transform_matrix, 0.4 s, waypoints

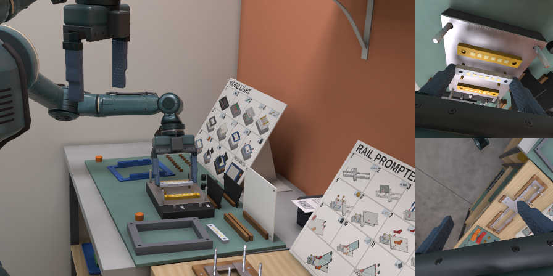R 333 -270 444, 0 0 -100, 43 90 0, 110. L 469 360 64, 9 -36 -93, 97 23 0, 93. Base. Camera 431 -1147 620, 8 96 -28, 100 -7 4
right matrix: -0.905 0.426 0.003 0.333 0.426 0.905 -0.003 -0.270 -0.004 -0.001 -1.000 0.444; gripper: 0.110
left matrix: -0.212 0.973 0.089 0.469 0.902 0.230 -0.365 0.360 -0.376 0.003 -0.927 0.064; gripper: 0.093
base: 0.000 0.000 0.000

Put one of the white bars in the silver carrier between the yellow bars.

left matrix: -0.213 0.973 0.089 0.469 0.902 0.231 -0.364 0.360 -0.375 0.003 -0.927 0.053; gripper: 0.084
